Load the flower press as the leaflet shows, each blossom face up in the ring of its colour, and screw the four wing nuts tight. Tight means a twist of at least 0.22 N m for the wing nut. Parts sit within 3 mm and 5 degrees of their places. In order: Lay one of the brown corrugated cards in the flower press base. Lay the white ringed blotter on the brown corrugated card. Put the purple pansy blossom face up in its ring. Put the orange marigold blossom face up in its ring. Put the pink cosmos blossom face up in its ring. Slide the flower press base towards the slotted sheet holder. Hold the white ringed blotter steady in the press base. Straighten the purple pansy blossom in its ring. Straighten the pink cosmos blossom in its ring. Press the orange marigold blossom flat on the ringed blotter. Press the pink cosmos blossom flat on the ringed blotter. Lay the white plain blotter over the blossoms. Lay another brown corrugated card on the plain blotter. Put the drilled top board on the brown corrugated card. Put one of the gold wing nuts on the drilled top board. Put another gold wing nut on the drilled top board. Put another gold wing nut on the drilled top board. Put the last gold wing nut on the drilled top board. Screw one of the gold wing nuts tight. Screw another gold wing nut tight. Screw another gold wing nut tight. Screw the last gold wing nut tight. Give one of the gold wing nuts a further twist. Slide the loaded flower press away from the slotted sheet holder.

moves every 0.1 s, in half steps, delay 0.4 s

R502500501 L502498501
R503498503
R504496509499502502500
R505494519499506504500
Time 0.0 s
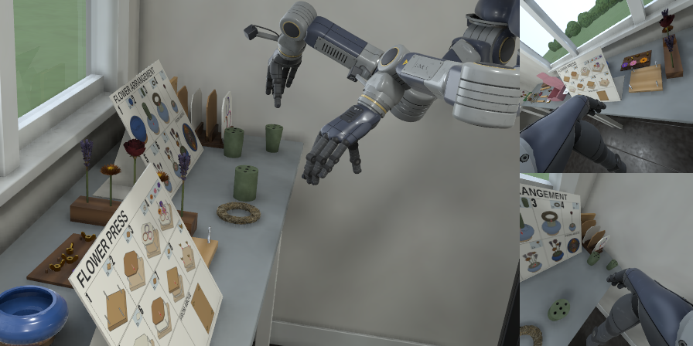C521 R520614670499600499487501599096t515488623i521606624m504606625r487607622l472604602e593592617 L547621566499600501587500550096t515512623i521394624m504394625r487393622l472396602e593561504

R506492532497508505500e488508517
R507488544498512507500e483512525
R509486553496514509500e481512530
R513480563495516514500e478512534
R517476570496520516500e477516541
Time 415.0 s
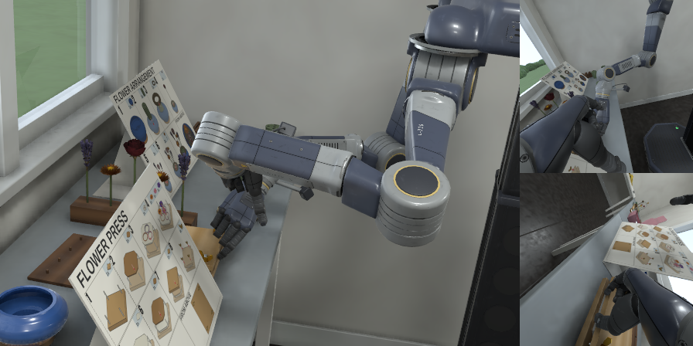C521 R498671573456589506487500401024t515520624i515574625m506544574r490540566l478539560e587634634 L512626537536591521510519402072t515512623i515394624m507456574r490460566l478461560e562593469

R534462530479518495500i501501500
R531456538476522492500
R527454543473524491500t500499500
R525454543471524492500
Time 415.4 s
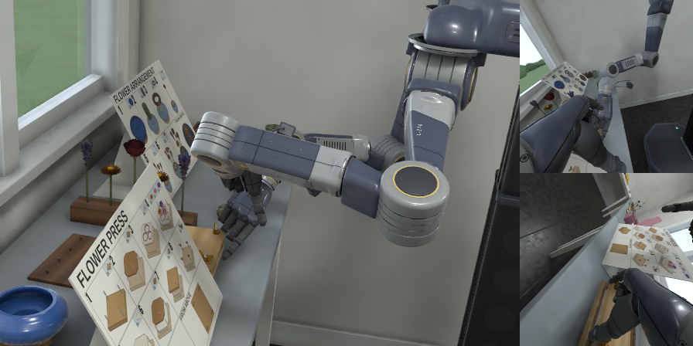C521 R502667574456590504483496401068t515492624i514607623m506544574r490540566l478539560e591636635 L512626537536591521510519402072t515512623i515394624m507456574r490460566l478461560e562593469

R528454544471524492500
R528454544473524491500
R526456545473524491500
R526456545471526492500
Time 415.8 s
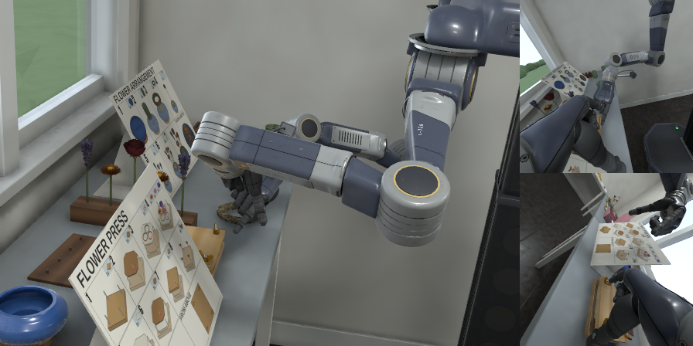C521 R508658582461592493466479408072t515487623i515606623m506544574r490540566l478539560e602638636 L512626537536591521510519402072t515512623i515394624m507456574r490460566l478461560e562593469

R527456543471526492500
R525460539476522492500
R522466534478518493500
R515476524484512495500
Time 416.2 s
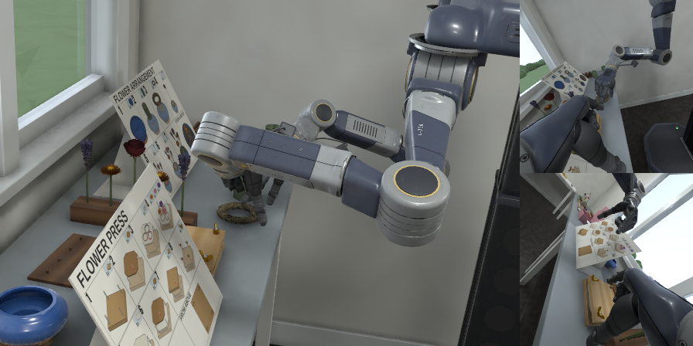C521 R514648591464591481449463422072t515488623i515606623m506544574r490540566l478539560e612639637 L512626537536591521510519402072t515512623i515394624m507456574r490460566l478461560e562593469

R510486515492508497500
R504492507497504499500
hold
hold
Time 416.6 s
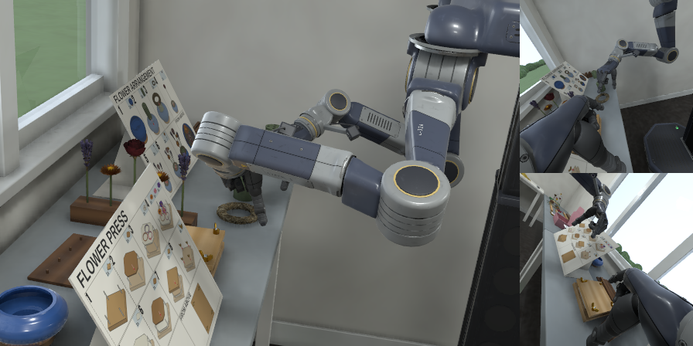C521 R519640599465589470436454439072t515488623i515606623m506544574r490540566l478539560e621638635 L512626537536591521510519402072t515512623i515394624m507456574r490460566l478461560e562593469

hold
hold
hold
hold
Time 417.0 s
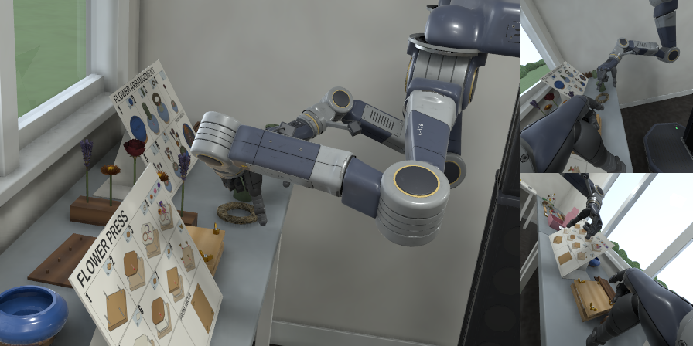C521 R519639600465588469434453442072t515488623i515606623m506544574r490540566l478539560e622638635 L512626537536591521510519402072t515512623i515394624m507456574r490460566l478461560e562593469

hold
hold
hold
hold
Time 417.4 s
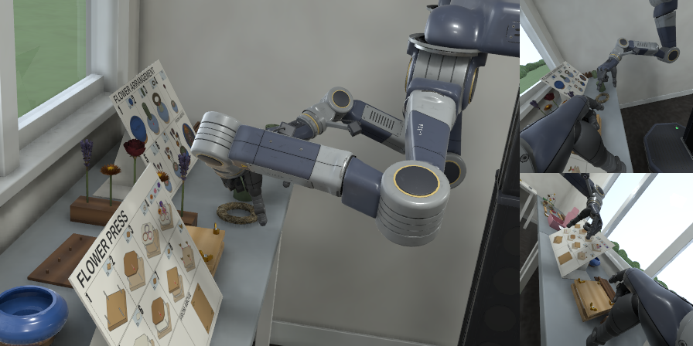C521 R519639600465588469434453442072t515488623i515606623m506544574r490540566l478539560e622638635 L512626537536591521510519402072t515512623i515394624m507456574r490460566l478461560e562593469

hold
hold
hold
hold
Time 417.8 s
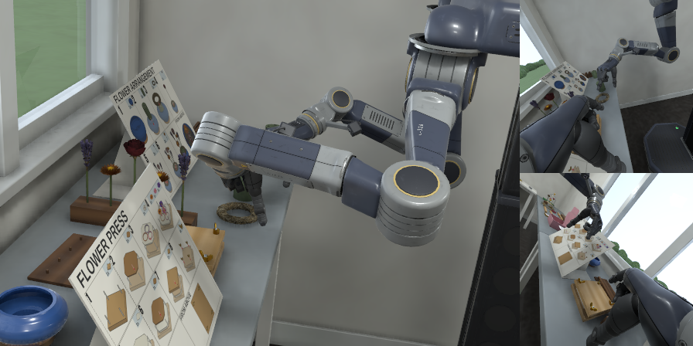C521 R519639600465588469434453442072t515488623i515606623m506544574r490540566l478539560e622638635 L512626537536591521510519402072t515512623i515394624m507456574r490460566l478461560e562593469

done
